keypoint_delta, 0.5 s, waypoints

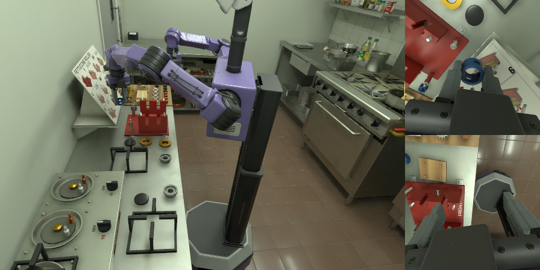R -134 524 1416, 0 100 0, 92 0 40, 94. L -343 547 1080, 0 100 0, -79 0 -61, 34. Base. Camera 771, 5 55 83, 100 -9 0

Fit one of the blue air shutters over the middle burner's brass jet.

R500500501 L496506430537500513462500486
